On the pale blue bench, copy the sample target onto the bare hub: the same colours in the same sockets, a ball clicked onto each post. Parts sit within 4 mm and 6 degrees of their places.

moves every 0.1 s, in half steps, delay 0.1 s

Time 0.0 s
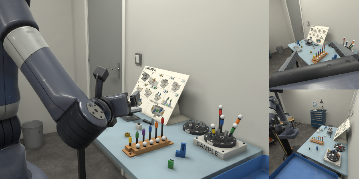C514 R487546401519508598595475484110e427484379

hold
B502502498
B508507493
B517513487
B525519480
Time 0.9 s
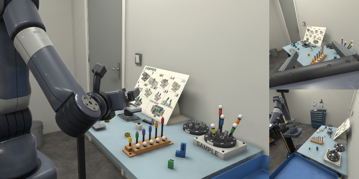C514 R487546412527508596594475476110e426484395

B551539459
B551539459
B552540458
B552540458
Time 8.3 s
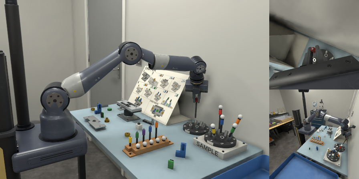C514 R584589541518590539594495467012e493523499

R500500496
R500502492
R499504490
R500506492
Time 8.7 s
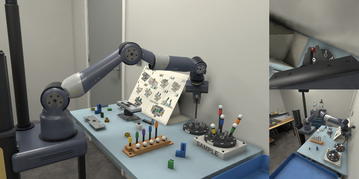C514 R585589540518590539594495467012e493523499

R498508494
R498510494
R498508494
R498508496
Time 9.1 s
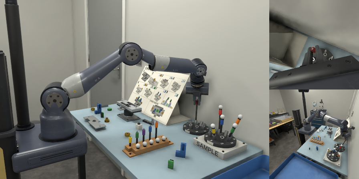C514 R585592539518590539594495467012e493524498

R498508496
R498510496
R498510496
R498508496
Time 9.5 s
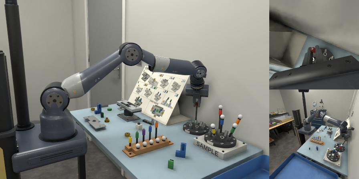C514 R585594538518590539594495467012e494524498

R498506496
R498504496
R498500498
hold
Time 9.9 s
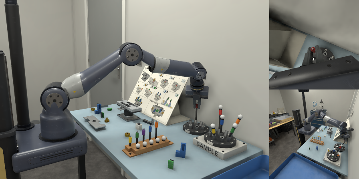C514 R584596537518590539594495467012e494524498

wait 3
R498496498
hold
hold
R498498498498500500512
hold
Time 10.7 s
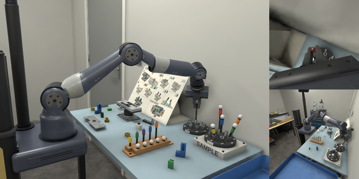C514 R584595537518590539594495467013e494524498

hold
R498498500
hold
R498482504
R499462510
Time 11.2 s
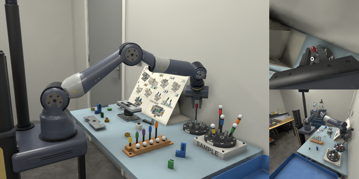C514 R584595537518591538594495467024e494524498

R482450499502504500500
R457450476504510500500
R435458451504516498500
R423478436504518498500
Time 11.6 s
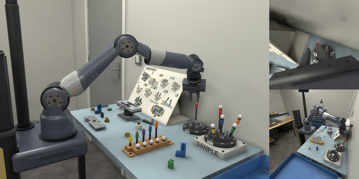C514 R580586536520590539593495464024e488515496

R418492430504518498500
R416498428502518500500
R416500428502518500500
R416502428504518500500
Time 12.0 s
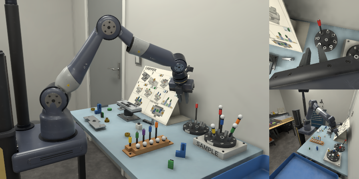C514 R560584520527588538586495450024e472497489

R416504428504518500500
R418508428504518500500
R416508428504520500500
R416510428502520500500
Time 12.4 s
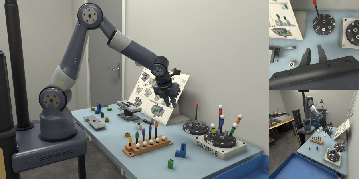C514 R542585504534586537578496438024e456487482

R416514426502518500500
R418516428504518500500
R418518430504518500500
R418520428502518500500
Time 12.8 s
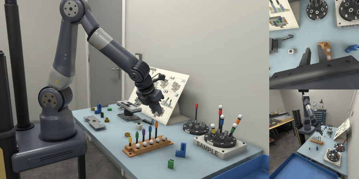C514 R524588488540585534568497427024e442482478

R420522428502518500500
R420524430504518498500
R425530434504518500500
R431538437502516500500
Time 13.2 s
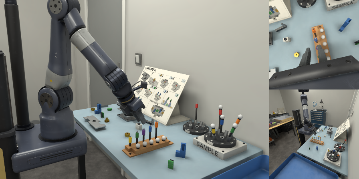C514 R506594473546583531557499418024e432480475

R452542456502510500500
R473544477500506500500
R490532491
R498514498
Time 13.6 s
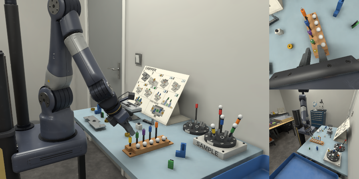C514 R497603465548583529551500414024e434480470

hold
hold
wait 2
R502500500
hold
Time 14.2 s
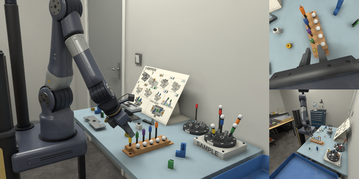C514 R497603465548583528551499414024e435481469

R502502500
hold
hold
R500516502
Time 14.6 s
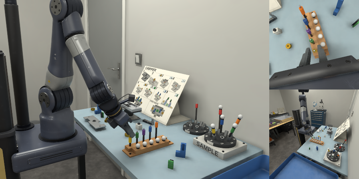C514 R497604465548583528551499414024e436481469

R498532504
R500536502
R500530500
R500518500
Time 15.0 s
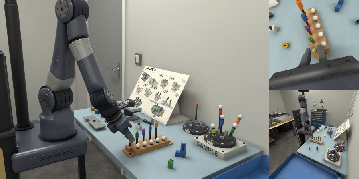C514 R497609466548583528551500414024e442483465

hold
hold
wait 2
R500500500500500500476
hold
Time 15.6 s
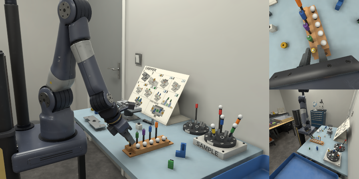C514 R497611466548583528551499414024e445484464

hold
hold
hold
hold
R500488500
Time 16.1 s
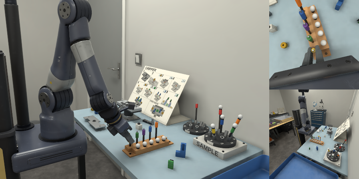C514 R497611465548583528551499414012e445484464

R500470500
R501454512502498496500
R504446532504494494500
R515450559505488490500
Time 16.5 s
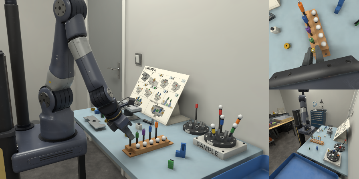C514 R497606466549582529552499415012e438482468

R528466583507484486500
R551478590509484484500
R574486578507486486500
R589490564505488488500
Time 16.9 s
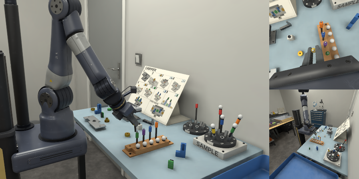C514 R504598483553576538560498420012e434480474

R595492553505490490500
R601494549505490490500
R602494545506492492500
R604494545506492492500
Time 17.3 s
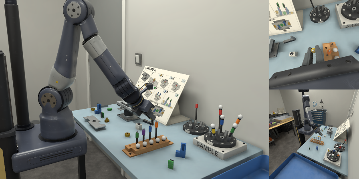C514 R521596494555571544566496425012e448484476

R602494541504492492500
R604496539504494492500
R604498537504494492500
R600502535504494494500
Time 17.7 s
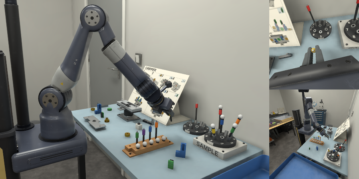C514 R547594505556566550571494429012e462490478

R596510533504496494500
R578520528502498494500
R547530518
R522528509500500498500
